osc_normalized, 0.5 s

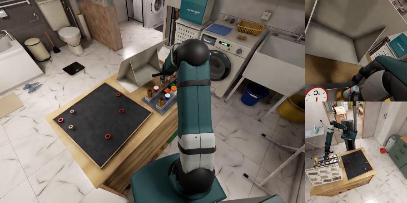R 672 -140 102, 0 0 -100, 97 -25 0, 0, tips 9 36 125, 22 56 125, 7 45 69. Base. Head -18 52. Camera 12 150 778, 59 -19 -79, -31 -95 0

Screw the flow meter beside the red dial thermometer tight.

[0.000, 0.000, 0.000, 0.000, 0.000, 0.000, 1.00, -0.025, -0.113, 0.030, -0.026, 0.104, 0.038, 0.000, 0.000, 0.000, 0.000, 0.000, 0.000, 0.000, 0.000]
